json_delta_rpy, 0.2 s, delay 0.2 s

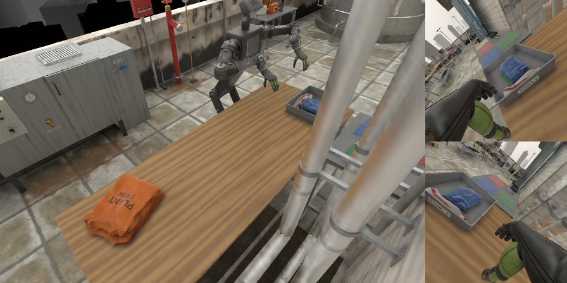R 410 -192 221, 4 4 -100, 100 5 4, 80, tips 15 -1 124, 21 94 125, 4 94 125, -13 95 122, -28 95 106. L 428 206 223, 4 -5 -100, -99 16 -5, 79, tips 15 0 125, 21 -94 125, 4 -94 125, -13 -95 122, -27 -94 108. Base. Camera 1133 -1571 1113, -51 52 -68, 74 67 -4

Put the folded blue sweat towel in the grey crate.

{"done": true}
